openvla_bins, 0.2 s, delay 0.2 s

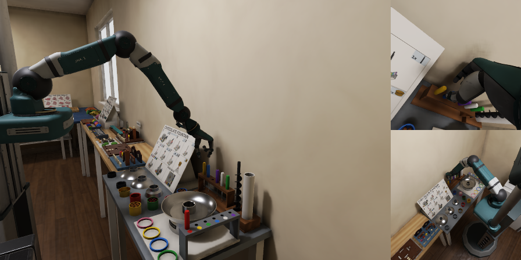R 43 121 1116, 0 98 22, 94 -8 34, 17, tips 15 24 124, 15 69 125, 7 43 73. Base. Camera 564, 0 -98 -22

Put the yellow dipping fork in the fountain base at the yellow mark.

128 128 128 128 128 128 46 128 128 128 128 128 128 128 128 128 128 128 128
